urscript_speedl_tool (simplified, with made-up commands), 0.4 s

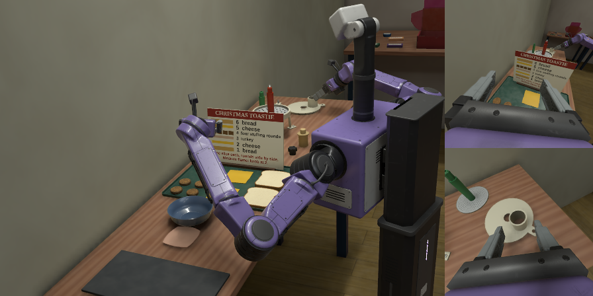R 370 772 2215, -55 64 53, 69 0 72, 63. L -114 579 1492, 7 27 96, 99 13 -10, 94. Base. Camera 844, -4 41 91, 100 9 0

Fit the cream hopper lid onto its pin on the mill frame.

right: speedl(in_tool([0.001, -0.001, 0.032, 0.00, 0.00, 0.00]), a=5)
right: rq_move(84)
left: speedl(in_tool([0.000, 0.000, 0.000, 0.00, 0.00, 0.00]), a=5)
left: rq_move(0)
set_base([0.000, 0.000, 0.000])
